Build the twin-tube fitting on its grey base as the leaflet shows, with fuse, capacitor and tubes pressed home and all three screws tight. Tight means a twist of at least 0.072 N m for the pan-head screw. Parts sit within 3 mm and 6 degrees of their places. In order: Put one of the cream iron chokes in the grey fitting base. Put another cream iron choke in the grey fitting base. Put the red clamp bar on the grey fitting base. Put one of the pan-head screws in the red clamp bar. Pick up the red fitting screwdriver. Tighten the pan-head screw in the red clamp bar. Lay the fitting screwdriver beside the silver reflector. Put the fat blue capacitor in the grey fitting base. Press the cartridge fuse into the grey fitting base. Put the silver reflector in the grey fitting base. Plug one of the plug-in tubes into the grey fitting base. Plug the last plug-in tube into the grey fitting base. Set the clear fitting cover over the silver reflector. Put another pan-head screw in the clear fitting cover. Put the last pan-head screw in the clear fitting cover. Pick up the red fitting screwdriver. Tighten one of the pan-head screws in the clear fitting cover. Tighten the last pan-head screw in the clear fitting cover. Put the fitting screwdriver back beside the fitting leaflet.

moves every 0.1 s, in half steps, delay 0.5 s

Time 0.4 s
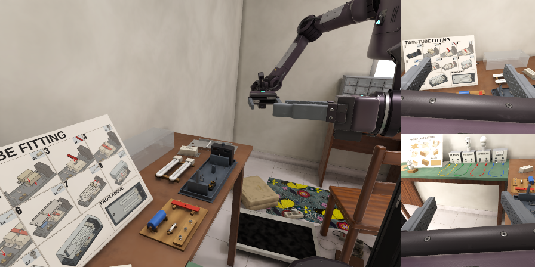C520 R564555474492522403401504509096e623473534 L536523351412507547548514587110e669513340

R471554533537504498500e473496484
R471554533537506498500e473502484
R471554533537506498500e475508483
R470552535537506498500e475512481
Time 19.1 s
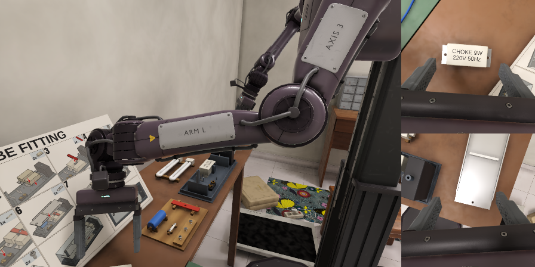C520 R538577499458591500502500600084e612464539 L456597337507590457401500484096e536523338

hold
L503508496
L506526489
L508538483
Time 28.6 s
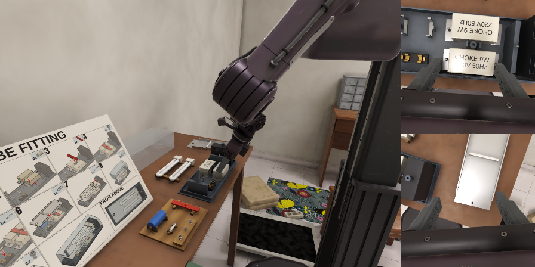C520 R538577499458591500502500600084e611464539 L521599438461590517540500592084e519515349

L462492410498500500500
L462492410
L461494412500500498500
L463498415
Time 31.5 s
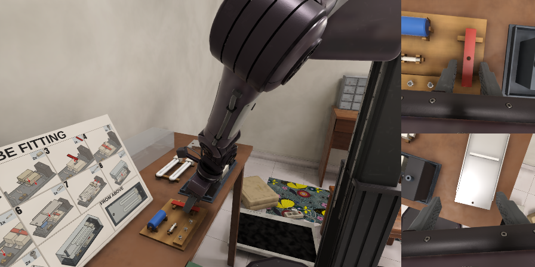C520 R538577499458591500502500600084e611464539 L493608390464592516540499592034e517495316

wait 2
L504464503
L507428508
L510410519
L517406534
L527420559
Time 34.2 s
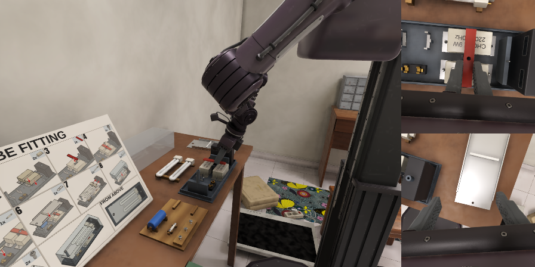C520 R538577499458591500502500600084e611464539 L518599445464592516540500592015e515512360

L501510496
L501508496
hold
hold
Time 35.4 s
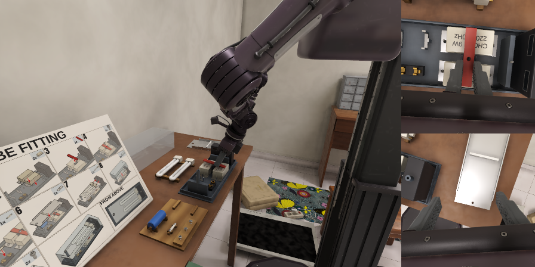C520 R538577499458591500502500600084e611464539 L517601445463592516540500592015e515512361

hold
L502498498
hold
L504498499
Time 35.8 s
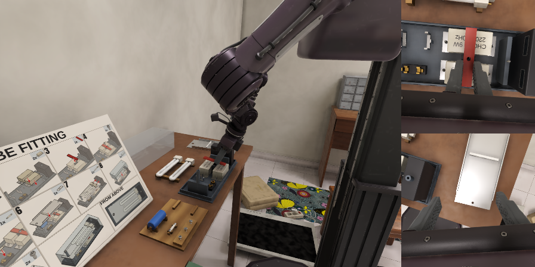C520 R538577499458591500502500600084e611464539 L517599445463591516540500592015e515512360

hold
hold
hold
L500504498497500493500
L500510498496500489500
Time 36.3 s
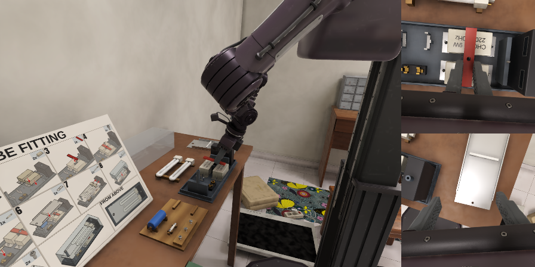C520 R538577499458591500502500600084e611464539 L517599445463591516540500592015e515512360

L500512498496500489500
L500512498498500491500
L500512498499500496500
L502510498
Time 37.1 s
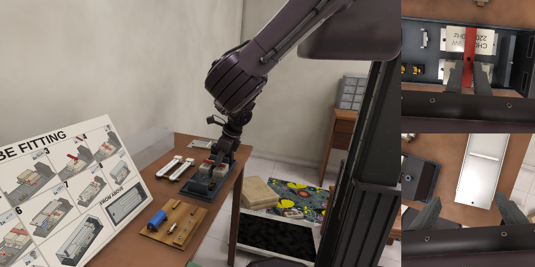C520 R538577499458591500502500600084e611464539 L517602445471595514540499592015e517514361

hold
L501498496
L501490496
L500482498
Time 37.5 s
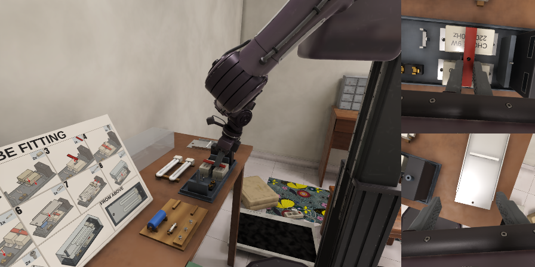C520 R538577499458591500502500600084e611464539 L517602445471595514540499592015e517513362

L502480498
L503488496
hold
hold
hold
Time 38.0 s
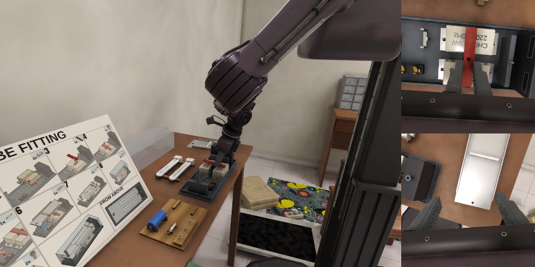C520 R538577499458591500502500600084e611464539 L517601445471595514540499592015e517514361

hold
L500504498498500498500
L502510498499500496500
L502512498499500496500
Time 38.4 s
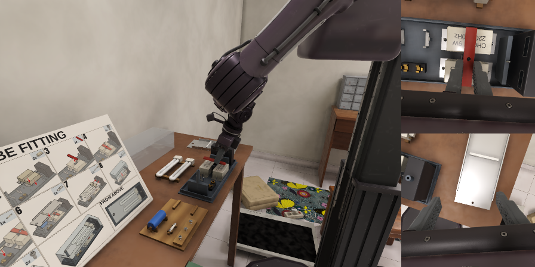C520 R538577499458591500502500600084e611464539 L517599445471595514540499592015e517514361

L500512498
L500510498500500498500
L502508498
L502506498
hold
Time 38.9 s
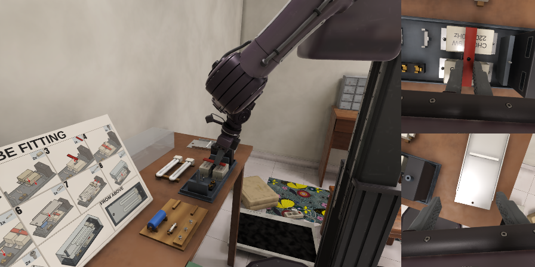C520 R538577499458591500502500600084e611464539 L517601445473595513540499592015e517514361

hold
L502502498500500500515
L502502498500500500509
hold
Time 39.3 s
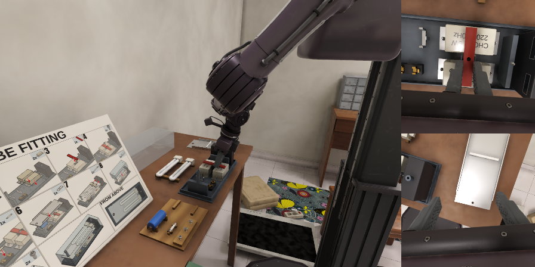C520 R538577499458591500502500600084e611464539 L517603445474596512540499592015e517514362

hold
hold
L499502494
hold
hold
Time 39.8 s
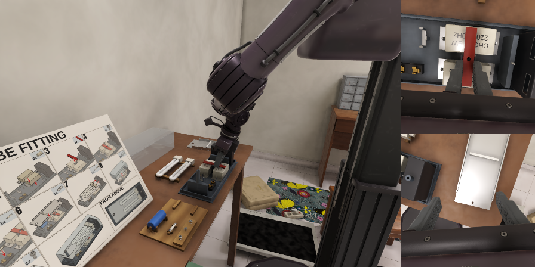C520 R538577499458591500502500600084e611464539 L517603445474596512540499592022e518514363

hold
R474488488495506503506 L506474489502494498500
R444476476486514507500 L510446482503486496503
R423468468482520508500 L501438474504476493500e512510474
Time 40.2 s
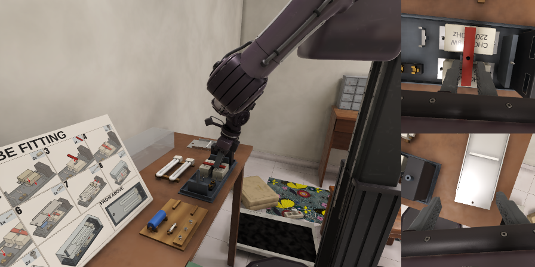C520 R538577499458591500502500600084e611464539 L517603445474596512540499592024e518514362

R416466464480522508500 L494444462506468491500
R412464463478522508500 L488454450506464491500
R414464464476522507500 L483466443504464491500
R413464465476520509500 L480478439504464491500
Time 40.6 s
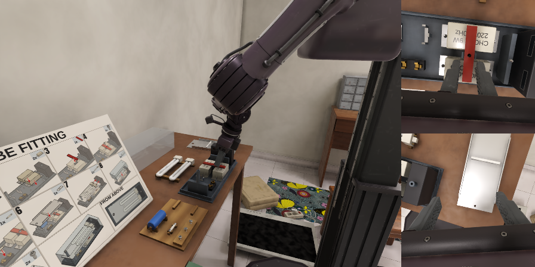C520 R532574497455589498507506600084e608465539 L519597444475596512535498594024e518515359

R411462465476520509500 L479486434504464491500
R411462465476522507500 L479492432502464490500
R412462463474520505500e437504489 L479496432502464490500e498488453
R412462463474520505500e437502487 L479500432502464492500e482472449
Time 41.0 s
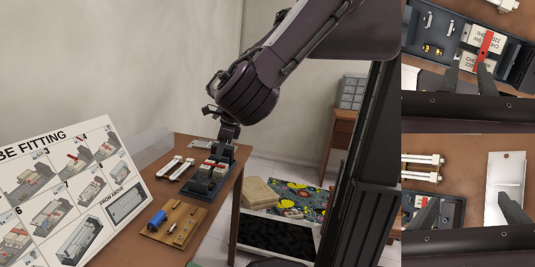C520 R512567490449586491523523595090e596467540 L516587434479597510510492599027e522518350

R413462465474520507500e442506484 L477500434502464492500e476462448
R415464466474518507500 L479500434502464492500e476456448
R417464466474518505500 L481498433502464492500e488462450
R427468470477516503500 L481498435502464492500
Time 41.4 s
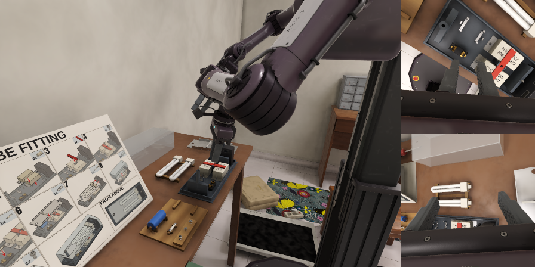C520 R492559482443580484535542584090e583469538 L511585420484598508481489598027e524517339

R442474476483512503500 L479500434502466492500
R470484486491506502500 L479502432500466492500
R493492494 L479502434500464492500
L481506437500464492500
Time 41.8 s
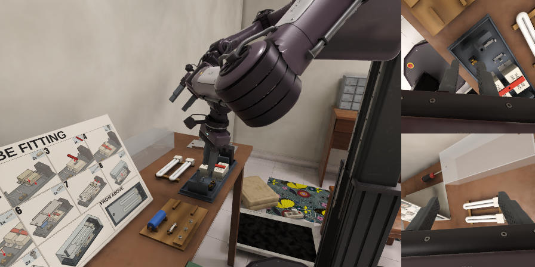C520 R472551475437574477544559567090e571470534 L506585405488599505455490588027e520508327

L483514437499464494500
L482524441499464494500
L484536448499464494500
R502500500 L488548459497468495500
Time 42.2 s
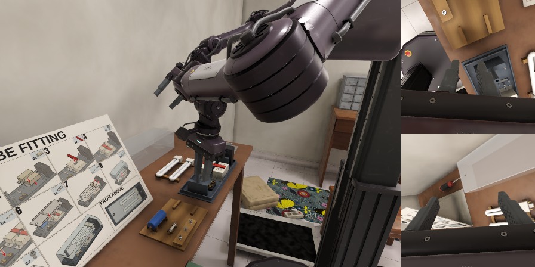C520 R463548472434571475547565560090e566471532 L500586390493600503432493573027e523503317

L492552470497476495500
L497532485498486498500
hold
hold
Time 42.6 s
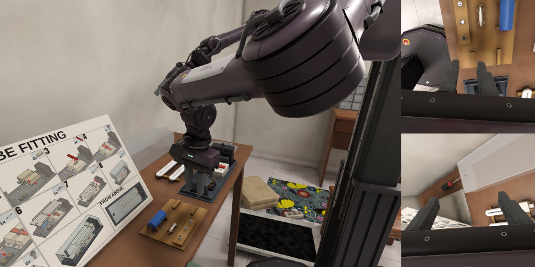C520 R464548472434571475547565560090e567471532 L496591378498600501414498551027e526501311

hold
hold
hold
hold
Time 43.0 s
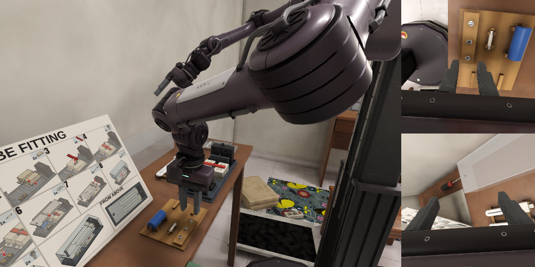C520 R463548472434571475547565560090e567471532 L495599374500600500408500540027e528502311

L502500502
hold
L502498500
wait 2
L502522498
L502542498502500500500
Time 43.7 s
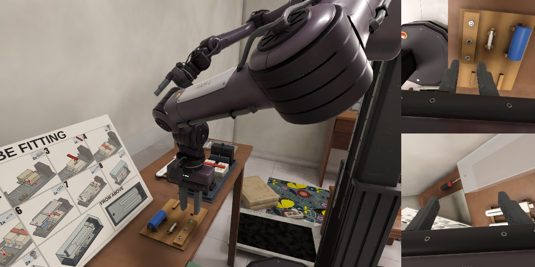C520 R463548472434571475547565560090e567471532 L495599374500600500408500540027e528503312

L504544499
L502534500
L502518500
hold
hold
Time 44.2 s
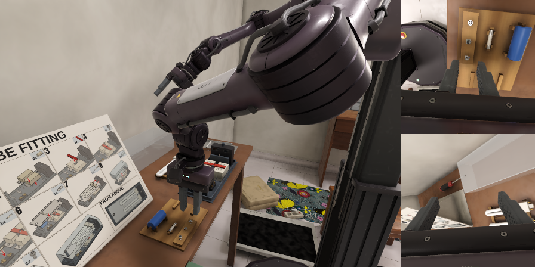C520 R464548472434571475547565560090e567471532 L495602374500600500408500540027e528504313

L502498500500500500473
hold
hold
hold
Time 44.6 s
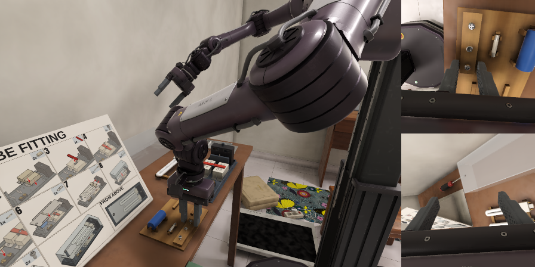C520 R463548472434571475547565560090e567471532 L495608374500600500408500540027e529506314

hold
hold
hold
hold
L502488498
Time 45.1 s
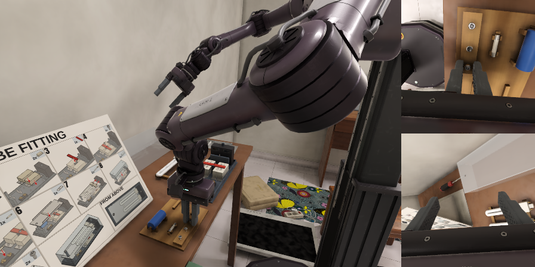C520 R464548472434571475547565560090e567471532 L495608374500600500408500540009e529506314

L502476498
L502470498
L502466500
L504452509
L506438520
L512434541
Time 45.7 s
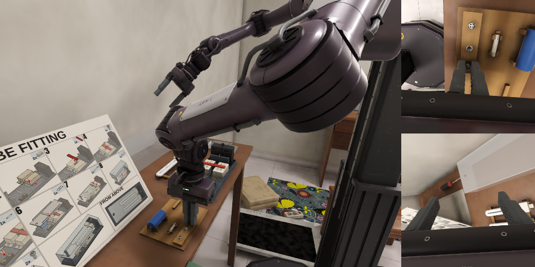C520 R463548472434571475547565560090e567471532 L495606374500600501408500540008e528505313

L519440563e458496536
L524458583e439492555
L526476591e436492570
L527488596e438492581
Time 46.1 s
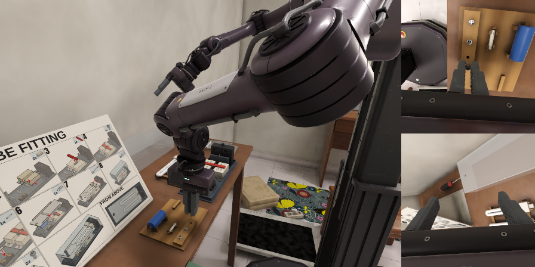C520 R463548472434571475547565560090e567471532 L495597375500600501408500540008e527502312

L527496596e443488588
L527498596e447484595
L527498596e452478600
L527498596e459474606
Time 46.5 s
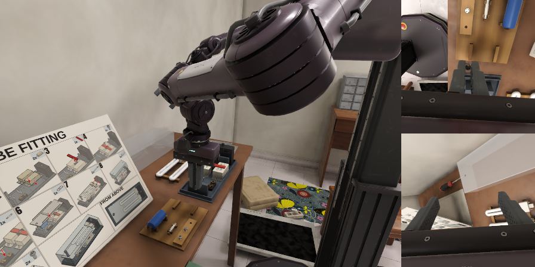C520 R464548472434571475547565560090e567471532 L499586390500600501408500540008e517501322

L527500594e469472608
L527504594e490488604
L526512591e509506596
L524526581
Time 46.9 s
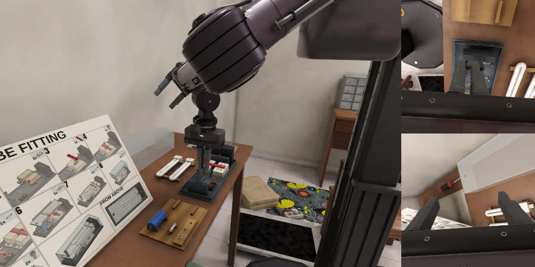C520 R463548472434571475547565560090e567471532 L505585412500600500408500540008e505498343

L519540563
L512546539
L507542518
L504526503
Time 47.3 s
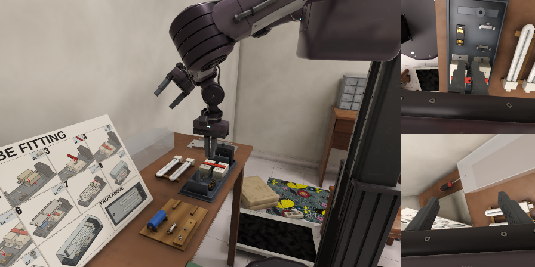C520 R463548472434571475547565560090e567471532 L511586433500600500408500540008e502495366

hold
hold
hold
hold
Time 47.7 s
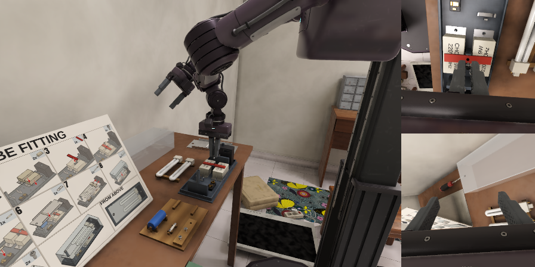C520 R464548472434571475547565560090e567471532 L514594445500600500408500540008e507498376

hold
hold
hold
hold
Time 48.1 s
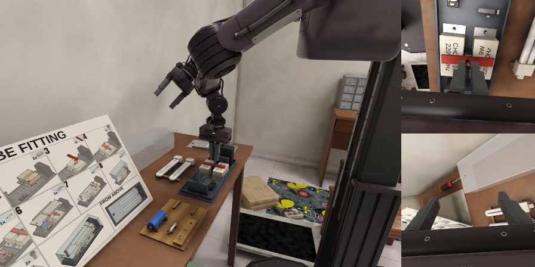C520 R464548472434571475547565560090e567471532 L514598446500600500408500540008e508500377

L501504496
L503512496
L503514496
L502512498
L502508498
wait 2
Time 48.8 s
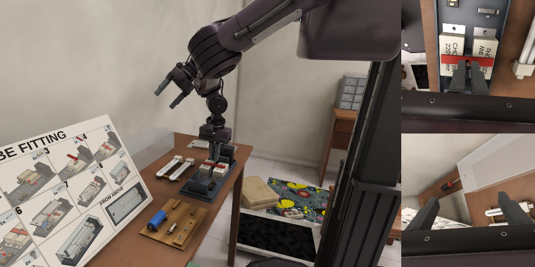C520 R464548472434571475547565560090e567471532 L514599446500600500408500540008e508500377

hold
L500500498
L500502498
hold
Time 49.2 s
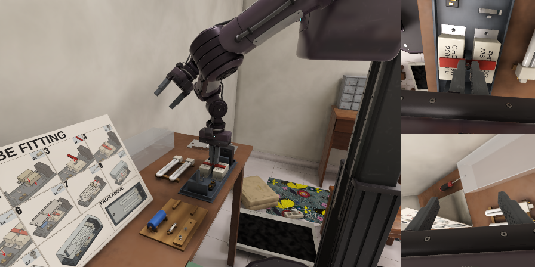C520 R464548472434571475547565560090e567471532 L514601446500600500408500540008e509501378

hold
hold
L503502496
L503506496500508500500
L500504498500544502500
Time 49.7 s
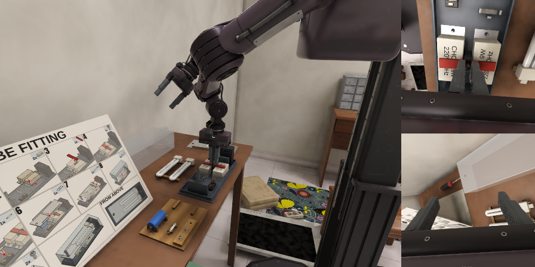C520 R464548472434571475547565560090e567471532 L514602446500600500408500540008e509501378

L500502498500582500500
L502502498500598500500
L502502498500602500500e489464524
L502502498500604500500
L502502498502604500500
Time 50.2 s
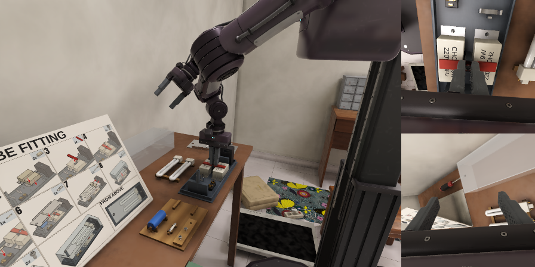C520 R464548472434571475547565560090e567471532 L514602446500600500411500547008e509500379

L502502498502602500500
L503502496500594500500
L503502496500558500500
L503502496500520500500
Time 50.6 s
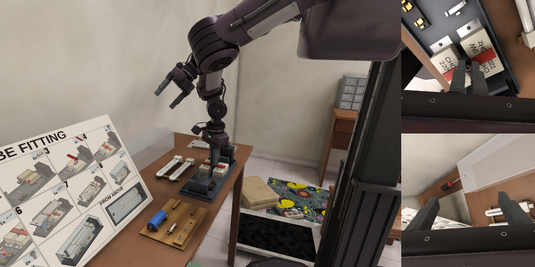C520 R464548472434571475547565560090e566471532 L514602446500600500467500594008e506493384

hold
hold
L503502496500500500514
L503502496500500500510
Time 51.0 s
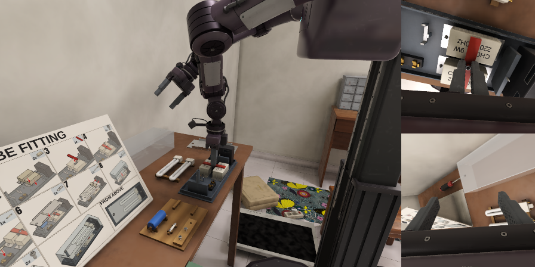C520 R464548472434571475547565560090e567471532 L514602446500600500537500593008e505487388

hold
hold
hold
hold
hold
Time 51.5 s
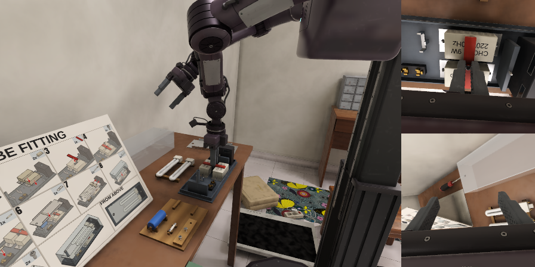C520 R464548472434571475547565560090e567471532 L514602446500600500541500591008e505487388

hold
hold
hold
R509506488508488502460 L499472487502500502500
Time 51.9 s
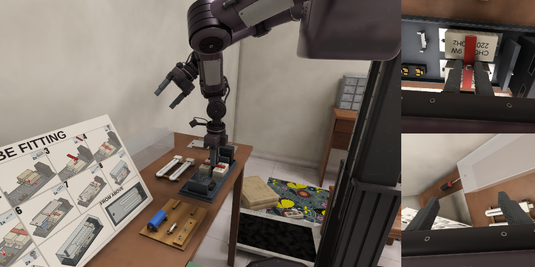C520 R464548472434571475547565560090e567471532 L514602446500600500541500591018e505487388

R515514479518476502460 L497444475503500505500e469458471
R516514473522470503460 L490438449505502507500
R516514471522470503500 L488448422506504509500
R518516471520470502500 L485460405508504512500
R516514475520470504474 L484470401507504514500
R517516477520470504500 L484478401508504512500
R517516477520470504500 L484484401506502511500e495484387
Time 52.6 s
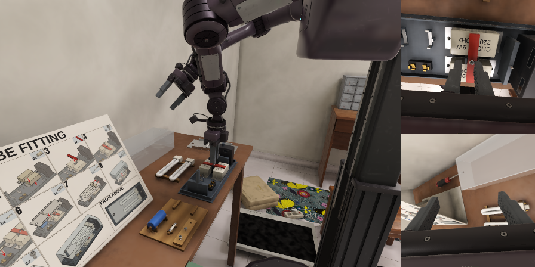C520 R465550470437573473539560570090e565471531 L514595443497600502541500591018e499480381

R517516475518470504500 L484484401506502511500e511498369
R516514475518468504500 L484484401506504511500e530508355
R516514475518468504500 L484484399505504513500e551510345
R517516475518468504500 L484484399507504514500e573502348
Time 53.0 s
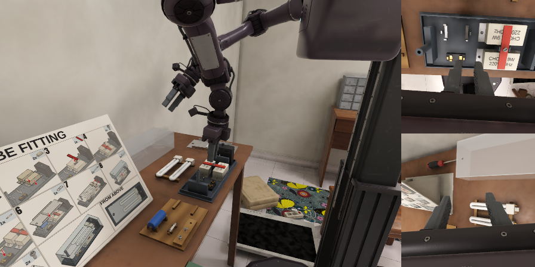C520 R469554464442576471519548586050e562470530 L510587422488599508544498590018e493472359

R519516475517468506500 L484482399507504514500e595494350
R517514477515468505500 L484482399505504513500e610488366
R517514477515468505500 L482484400505504513500e618480388
R517516479515468505500 L483484405505504513500
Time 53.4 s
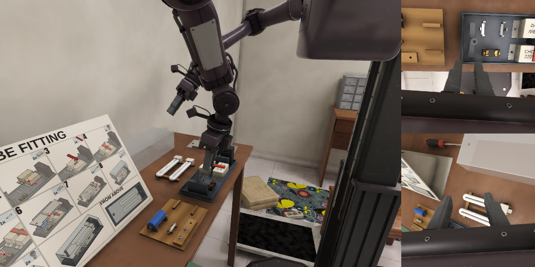C520 R472558459447578468496535593048e558469528 L505583400480597513547498588018e500472327

R519516477513468505500 L485484415504504511500
R517516479513468507500e477490483 L492486431504504509500
R516516481513466507500e479494483 L517488450503502507500
R516516481513466507500e481498484 L540488464
